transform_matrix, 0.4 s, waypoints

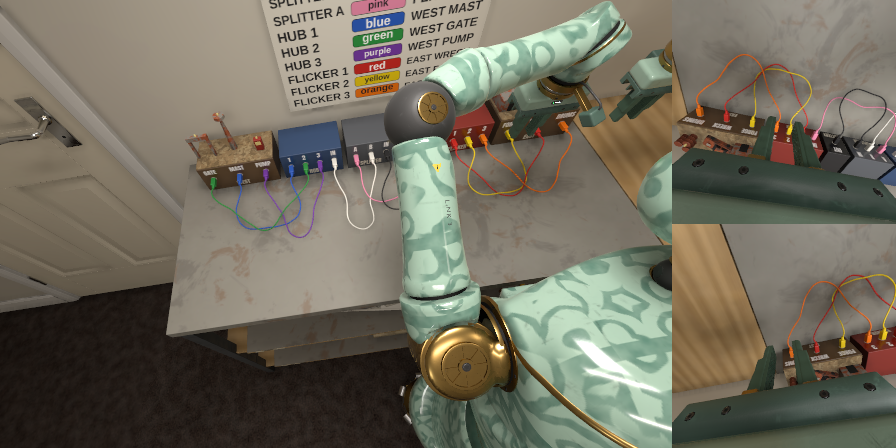R 533 -243 184, 14 0 -99, 0 100 0, 24. L 533 -34 183, 16 0 -99, -1 100 0, 24. Base. Camera 77 363 692, 51 2 -86, -13 -99 -9
right matrix: -0.991 -0.001 0.137 0.533 -0.001 1.000 0.001 -0.243 -0.137 0.001 -0.991 0.184; gripper: 0.024
left matrix: -0.986 -0.008 0.165 0.533 -0.007 1.000 0.001 -0.034 -0.165 0.000 -0.986 0.183; gripper: 0.024
base: 0.000 0.000 0.000

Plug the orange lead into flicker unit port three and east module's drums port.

done
